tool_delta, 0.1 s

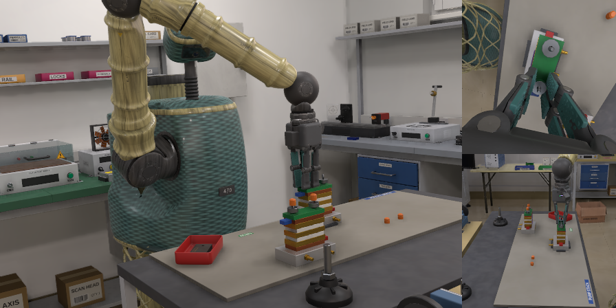R 173 279 1338, 1 100 1, 53 0 -85, 19. Camera 410, -1 15 99, 100 6 0

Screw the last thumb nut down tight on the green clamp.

R500501499500500500517
